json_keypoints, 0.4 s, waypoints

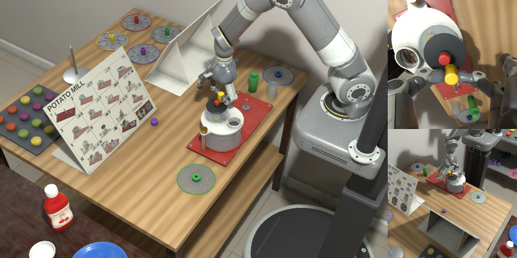R 495 23 171, 2 0 -100, 91 -41 2, 17, tips 0 -23 157, 30 95 176, 0 18 160, -30 95 176. Camera -149 1188 1373, 38 -58 -72, -84 -55 0
{"arm": {"points": [492.2, 23.7, 290.8, 477.9, 30.9, 170.5, 511.6, 15.8, 171.2], "thumb": [0.0, -22.7, 157.0], "index": [30.3, 94.8, 176.3], "middle": [0.0, 17.6, 159.6], "ring": [-30.3, 94.8, 175.7]}}

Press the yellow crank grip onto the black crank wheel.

{"arm": {"points": [489.4, 23.4, 276.9, 485.0, 27.0, 156.5, 505.0, 18.0, 157.5], "thumb": [0.0, -11.6, 151.5], "index": [30.3, 94.9, 176.3], "middle": [0.0, 0.2, 149.7]}}
